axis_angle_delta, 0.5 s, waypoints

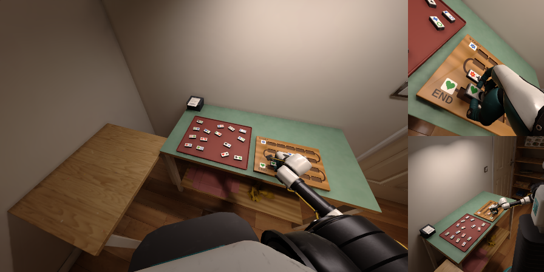R 355 -491 57, 0 0 -100, 86 -51 0, 13, tips 17 27 106, 17 66 108, 6 45 63, -10 42 56, -22 41 51. Base. Camera 67 -23 744, 65 -14 -75, -21 -98 0

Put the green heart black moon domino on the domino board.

position: 0.1 0.1 -0.1; rotation: -0.12 0.68 0.72 0.1; gripper: 0.0; thumb: 0.0 0.5 -0.2; index: 0.1 -0.7 -0.3; middle: 0.0 0.0 0.0; ring: 0.0 0.0 0.0; little: 0.0 0.0 0.0
base: 0.0 0.0 0.0
